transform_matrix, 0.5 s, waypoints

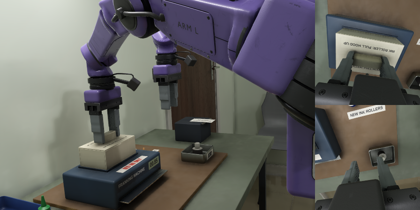R 521 -270 994, 0 0 -100, 0 -100 0, 39. L 590 -44 951, 0 0 -100, 3 -100 0, 55. Base. Camera 77 563 1154, 50 -85 -17, -87 -49 -7
right matrix: 1.000 -0.001 0.005 0.521 -0.001 -1.000 -0.002 -0.270 0.005 0.002 -1.000 0.994; gripper: 0.039
left matrix: 1.000 0.029 0.004 0.590 0.029 -1.000 -0.004 -0.044 0.004 0.004 -1.000 0.951; gripper: 0.055
base: 0.000 0.000 0.000

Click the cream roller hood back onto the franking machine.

right matrix: 1.000 0.000 0.001 0.521 0.000 -1.000 -0.001 -0.270 0.001 0.001 -1.000 0.994
left matrix: 0.999 0.036 0.004 0.590 0.036 -0.999 0.002 -0.044 0.004 -0.002 -1.000 0.951; gripper: 0.080
